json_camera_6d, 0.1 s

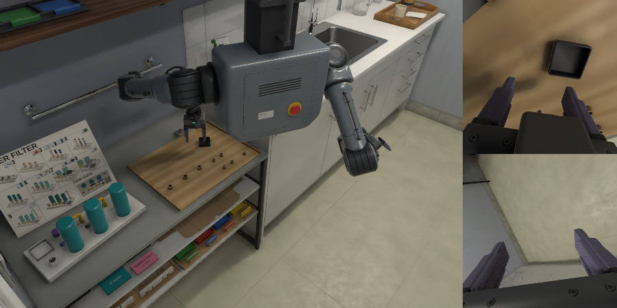R 660 10 1605, 69 40 61, -65 71 27, 94. L -169 -75 1700, 0 78 63, 100 -4 5, 70. Base. Camera 1118, 0 -76 -65
{"right": {"position": [0.660, 0.010, 1.605], "rotation": [0.328, 0.580, -0.745, -0.649, 0.712, 0.269], "gripper": 0.094}, "left": {"position": [-0.169, -0.075, 1.700], "rotation": [-0.065, -0.630, 0.774, 0.998, -0.042, 0.049], "gripper": 0.070}, "base": [0.000, 0.000, 0.000]}

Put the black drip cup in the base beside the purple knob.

{"right": {"position": [0.660, 0.010, 1.605], "rotation": [0.329, 0.581, -0.745, -0.649, 0.712, 0.269], "gripper": 0.094}, "left": {"position": [-0.142, -0.093, 1.726], "rotation": [-0.073, -0.643, 0.762, 0.997, -0.049, 0.054], "gripper": 0.070}, "base": [0.000, 0.000, 0.000]}
